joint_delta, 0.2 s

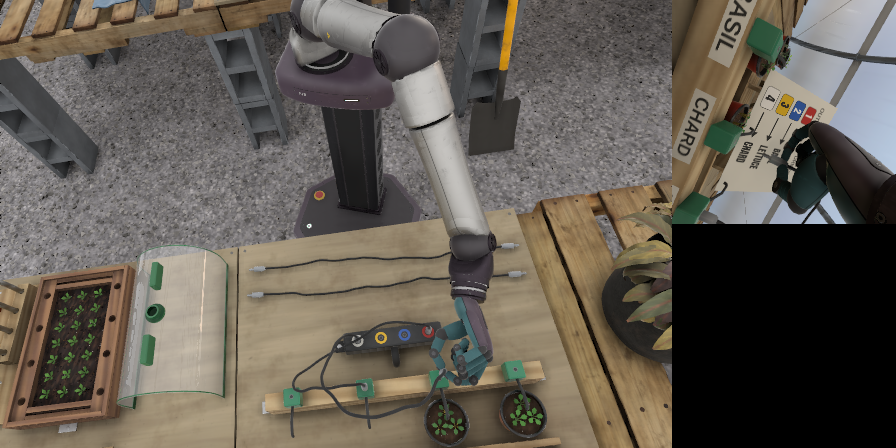R joints -44 70 -1 68 56 -50 -114, 695 376 179, 80 -54 -24, 56 83 2, 1, tips 19 35 106, 20 55 108, 7 46 62, -11 43 56, -22 42 51. Torso joints 830. Base. Camera 845 322 958, -44 -22 -87, -26 96 -11

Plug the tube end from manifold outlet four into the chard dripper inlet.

R496542491482476488518499t501508496i501491494m500499500r500500500l501499500 B500500500
